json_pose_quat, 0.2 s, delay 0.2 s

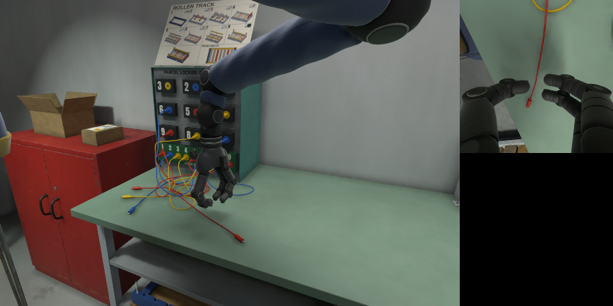R 591 -269 72, -3 -6 -100, 97 -26 -1, 22, tips 0 -23 158, 15 22 160, -15 21 160. Base. Camera -42 -608 464, 86 40 -31, 42 -91 1
{"arm": {"position": [0.591, -0.269, 0.072], "rotation": [0.014, 0.792, 0.610, -0.030], "gripper": 0.022, "thumb": [0.000, -0.023, 0.158], "index": [0.015, 0.022, 0.160], "middle": [-0.015, 0.021, 0.160]}, "base": [0.000, 0.000, 0.000]}

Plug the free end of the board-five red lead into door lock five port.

{"arm": {"position": [0.583, -0.286, 0.060], "rotation": [0.019, 0.810, 0.585, -0.036], "thumb": [0.000, -0.023, 0.159], "middle": [-0.015, 0.022, 0.160]}}
